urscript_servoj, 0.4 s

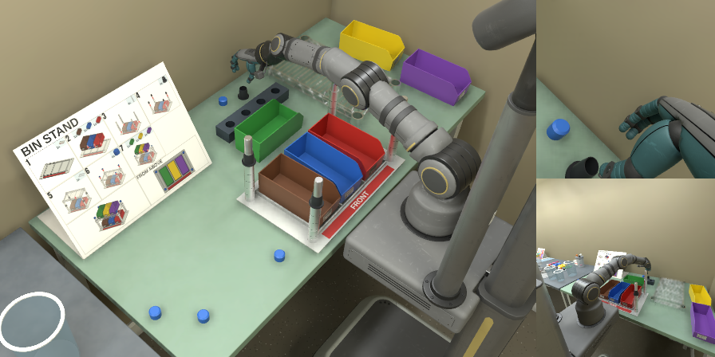R joints 6 68 -14 43 47 23 -41, 753 -96 85, 24 0 -97, 97 0 24, 42, tips 13 12 105, 17 67 106, 3 67 106. Torso joints 580. Base. Camera -201 884 1146, 44 -51 -74, -75 -66 1
servoj([0.1019, 1.1867, -0.2434, 0.7588, 0.8257, 0.4089, -0.7236])
rq_move(121)
set_thumb([0.013, 0.012, 0.105])
set_index([0.017, 0.067, 0.106])
set_middle([0.003, 0.067, 0.106])
set_torso([0.580])
set_base([0.000, 0.000, 0.0000])

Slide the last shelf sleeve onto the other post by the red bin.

servoj([0.1081, 1.1997, -0.2257, 0.7630, 0.8317, 0.3890, -0.7448])
set_base([0.000, 0.000, -0.0001])
